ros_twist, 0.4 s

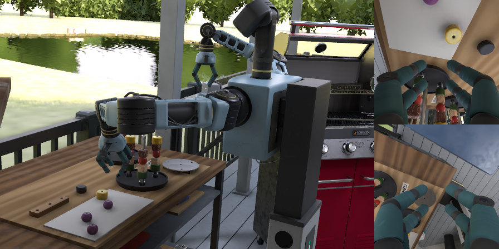R 443 -372 338, -1 0 -100, -88 -48 0, 27, tips 19 -22 131, 19 22 131, -19 22 131, -19 -22 131. L 437 230 124, 10 -33 -94, 95 31 -1, 30, tips 19 23 131, 19 -24 131, -19 -23 131, -19 23 131. Base. Camera -467 1403 639, 47 -85 -24, -87 -50 6

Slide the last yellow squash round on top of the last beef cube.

right_twist: {linear: {x: 0.000, y: 0.001, z: 0.000}, angular: {x: 0.00, y: 0.00, z: 0.00}}
right_gripper: {position: 0.027}
right_thumb: {thumb_x: 0.000, thumb_y: 0.000, thumb_z: 0.000}
right_index: {index_x: 0.000, index_y: 0.000, index_z: 0.000}
right_middle: {middle_x: 0.000, middle_y: 0.000, middle_z: 0.000}
right_ring: {ring_x: 0.000, ring_y: 0.000, ring_z: 0.000}
left_twist: {linear: {x: 0.036, y: 0.059, z: -0.043}, angular: {x: 0.00, y: 0.01, z: -0.33}}
left_gripper: {position: 0.030}
left_thumb: {thumb_x: 0.000, thumb_y: 0.000, thumb_z: 0.000}
left_index: {index_x: 0.000, index_y: 0.000, index_z: 0.000}
left_middle: {middle_x: 0.000, middle_y: 0.000, middle_z: 0.000}
left_ring: {ring_x: 0.000, ring_y: 0.000, ring_z: 0.000}
cmd_vel: {linear: {x: 0.000, y: 0.000}, angular: {z: 0.000}}
